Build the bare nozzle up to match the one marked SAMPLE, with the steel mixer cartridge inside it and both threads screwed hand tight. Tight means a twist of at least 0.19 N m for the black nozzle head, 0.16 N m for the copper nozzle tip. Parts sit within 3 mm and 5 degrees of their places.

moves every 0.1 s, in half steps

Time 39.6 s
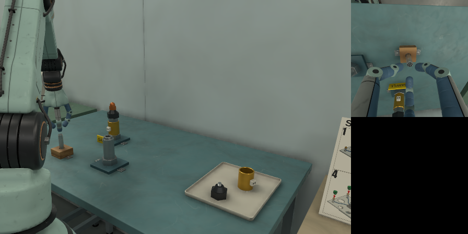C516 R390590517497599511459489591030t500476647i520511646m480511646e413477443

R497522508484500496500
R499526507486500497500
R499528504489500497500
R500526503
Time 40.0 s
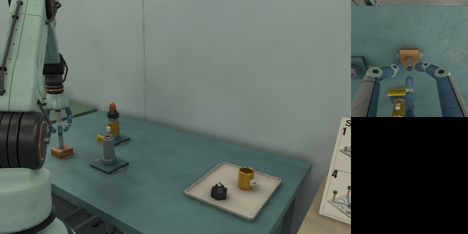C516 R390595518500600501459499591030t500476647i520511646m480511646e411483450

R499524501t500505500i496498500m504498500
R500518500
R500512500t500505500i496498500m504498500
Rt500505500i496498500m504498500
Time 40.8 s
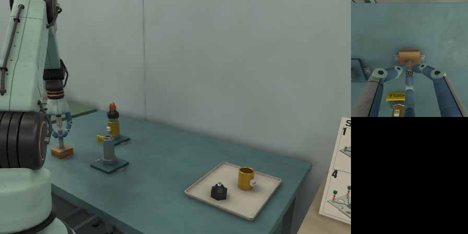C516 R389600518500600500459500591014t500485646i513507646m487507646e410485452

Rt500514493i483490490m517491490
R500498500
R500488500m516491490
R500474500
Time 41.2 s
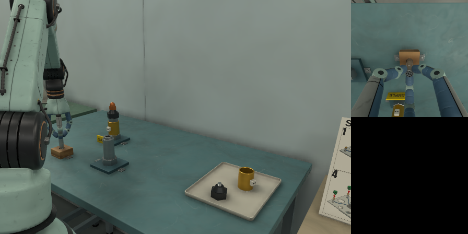C516 R389599518500600500459500591012t500486646i512507645m488507645e410484451

R500456500
R504440499
R524426490
R545420481
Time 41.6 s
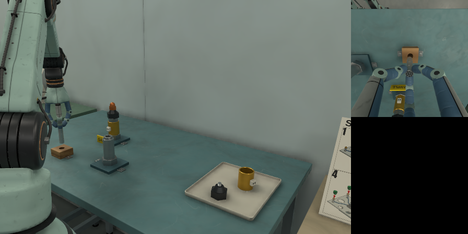C516 R391587517500600501459499591012t500486646i512507645m488507645e413479446

R568426472
R582438467
R591450464
R596460461
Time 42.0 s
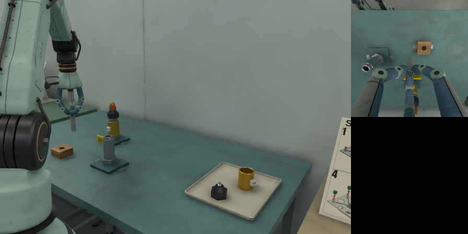C516 R408573510500600501459499591012t500486646i512507645m488507645e421470433

R601470460
R599478458
R592488463
R581496468
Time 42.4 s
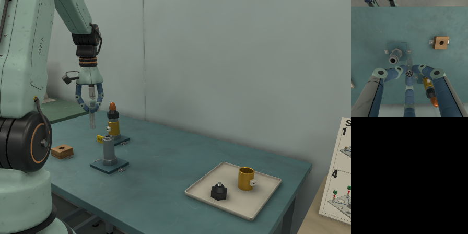C516 R429568501499600501459499591012t500486646i512507645m488507645e427466423

R565504475
R552510479
R533514488
R516514493499500499500
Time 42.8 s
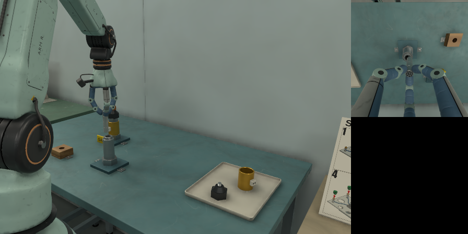C516 R440570496499600500459499591012t500486646i512507645m488507645e430465421

R504510499
hold
R500500500
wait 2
R503502500
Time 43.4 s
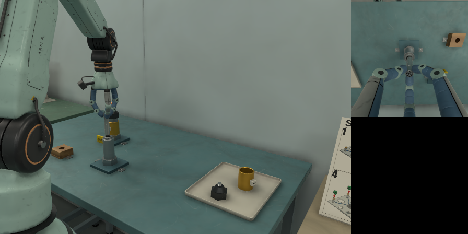C516 R441571496500600500459500591012t500486646i512507645m488507645e430465421

R504504499
R503508497
R501510499
R500512500
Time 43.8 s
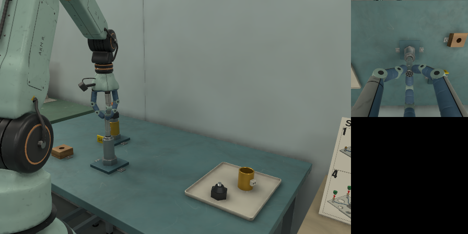C516 R441572496500600500459500591012t500486646i512507645m488507645e430466422

R500508500
R500504500
hold
hold
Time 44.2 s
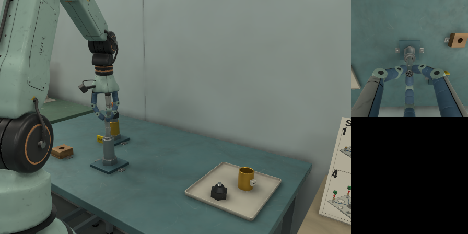C516 R441574496500600500459500591012t500486646i512507645m488507645e430466423

R500504500
R500508500
R500514500
R500520500t500514493m515490491
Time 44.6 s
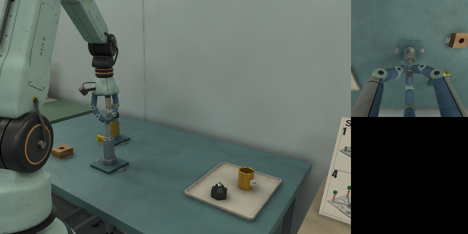C516 R441576496500600500459500591012t500486646i512507645m488507645e430466424

R500526500
R500530500
R500532500
R500530500
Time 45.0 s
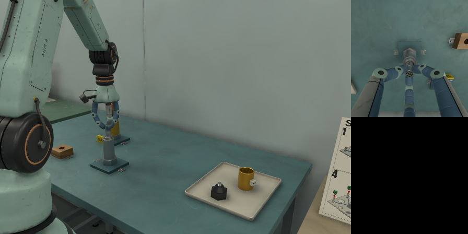C516 R441583496500600500459500591012t500486646i512507645m488507645e431468427

R500526500
R500524500t500510495i488492493m512492493
R500518500t500504498i496497498m504497498
R501512499t500499500i501501500m499501500
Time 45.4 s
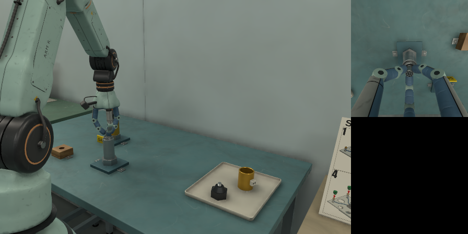C516 R441587496500600500459500591013t500485646i513507646m487507646e431469430

Rt500497500i503502500m497502500
Rt500495500i504502500m496502500
Rt500493500i506503500m494503500
hold
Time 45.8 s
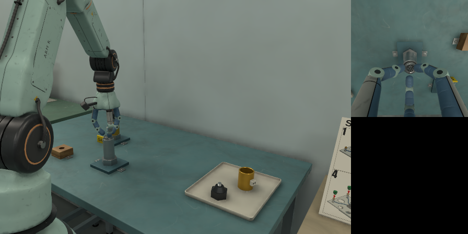C516 R441588496500600500459500591025t500479646i518510646m482510646e432469430

hold
Rm499501501
R500498500t500493501i506503501m494504501
R504490499t500485501i513507501m487508501
R511482497501498499500m488507500
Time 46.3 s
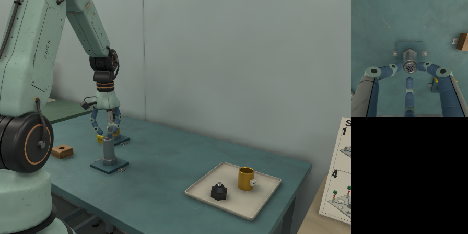C516 R442587496500600500459500591041t500471647i525514647m476514647e432469429

R534480489509494497500i508505500
R558484479513490496500
R587486471516484493500
R602490467517478489500
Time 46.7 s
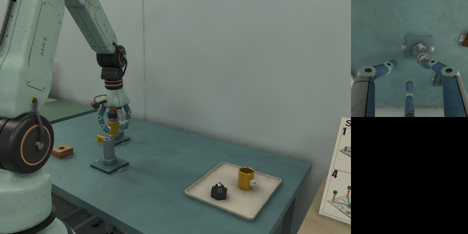C516 R454583492503600508452494588059t500462647i532519647m468519647e433466422

R612494463517472483500
R615498463514468480500
R618500463509466477500
R619502464503466477500
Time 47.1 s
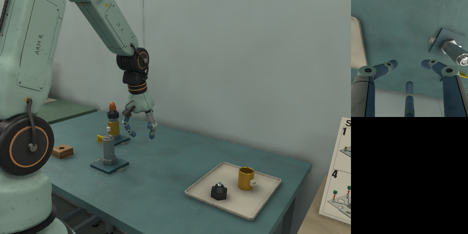C516 R478582484511597520432493573059t500462647i533519647m468519647e437464415

R619506464496466479500
R619508464492466480500
R616508464492468483500
R619510464490468484500
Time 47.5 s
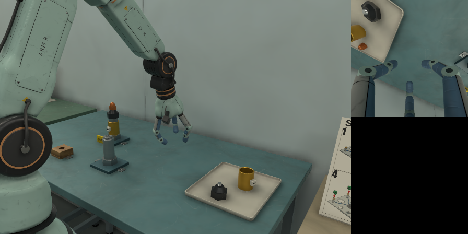C516 R504584475519596521416505554059t500462647i533519647m468519647e445467417

R619512464489466483500
R619514464487466484500
R619518464486466489500
R618520466483466491500
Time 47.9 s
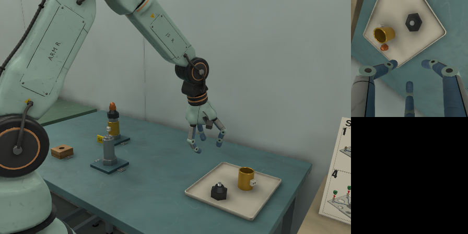C516 R529587467522596517406516530059t500462647i533519647m468519647e458473419

R611524467483468494500
R599526473484470498500
R579528478486476503500
R560528484489482506500
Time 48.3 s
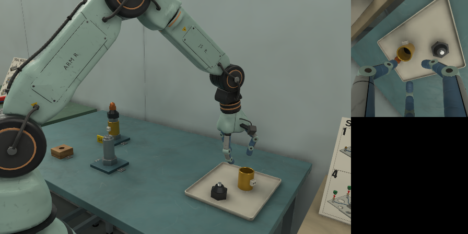C516 R550592460519598511402518506059t500462647i533519647m468519647e473483422

R537526489493486504500
R520522495494492503500
R507512499
R501504501500498500500
